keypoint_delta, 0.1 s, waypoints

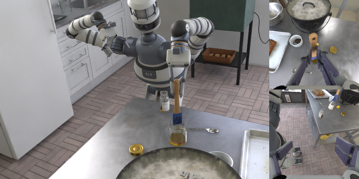R -132 589 1472, 49 68 -55, -68 -10 -73, 120. L 104 542 940, -14 77 -62, -97 1 23, 15. Camera 778, -5 49 87, 100 9 0

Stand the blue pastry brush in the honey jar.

R500500500 L500511500505502501496502503
